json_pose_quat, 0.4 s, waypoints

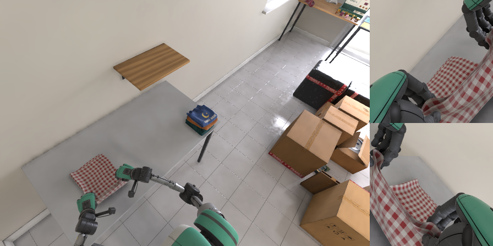R 604 -94 157, 20 8 -98, 91 35 22, 0, tips 16 41 123, 21 56 125, 4 57 125, -12 52 122, -28 54 109. L 611 73 160, 21 -9 -97, -90 38 -22, 0, tips 16 -41 122, 21 -56 125, 4 -56 124, -13 -52 122, -27 -55 109. Base. Camera 189 38 1225, 32 -50 -80, -75 -65 11
{"right": {"position": [0.604, -0.094, 0.157], "rotation": [0.061, 0.561, 0.821, 0.091], "gripper": 0.000, "thumb": [0.016, 0.041, 0.123], "index": [0.021, 0.056, 0.125], "middle": [0.004, 0.057, 0.125], "ring": [-0.012, 0.052, 0.122], "little": [-0.028, 0.054, 0.109]}, "left": {"position": [0.611, 0.073, 0.160], "rotation": [0.063, -0.548, 0.829, -0.093], "gripper": 0.000, "thumb": [0.016, -0.041, 0.122], "index": [0.021, -0.056, 0.125], "middle": [0.004, -0.056, 0.124], "ring": [-0.013, -0.052, 0.122], "little": [-0.027, -0.055, 0.109]}, "base": [0.000, 0.000, 0.000]}

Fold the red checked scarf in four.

{"right": {"position": [0.606, -0.094, 0.159], "rotation": [0.061, 0.561, 0.820, 0.091], "gripper": 0.001, "thumb": [0.016, 0.045, 0.121], "index": [0.021, 0.053, 0.123], "middle": [0.004, 0.056, 0.125], "little": [-0.028, 0.055, 0.109]}, "left": {"position": [0.613, 0.073, 0.162], "rotation": [0.063, -0.550, 0.828, -0.092], "thumb": [0.016, -0.044, 0.121], "index": [0.021, -0.054, 0.124], "middle": [0.004, -0.055, 0.124]}}
